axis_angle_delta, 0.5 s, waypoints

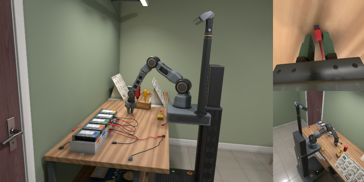R 510 -152 20, 9 -14 -99, -86 -52 -1, 23. Base. Camera 216 1671 598, 13 -97 -20, -99 -14 3

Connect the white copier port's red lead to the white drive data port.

position: 0.0 0.0 -0.6; gripper: 0.0
base: 0.0 0.0 0.0
